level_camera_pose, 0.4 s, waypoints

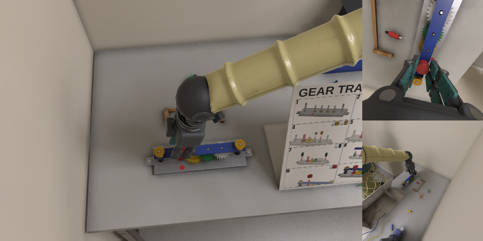R -14 743 315, -16 99 -1, 9 1 -100, 27. Camera 829, -2 89 46, 100 2 0
R497686329484599499509501400027

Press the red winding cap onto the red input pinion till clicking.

R496686329484599499509501400040
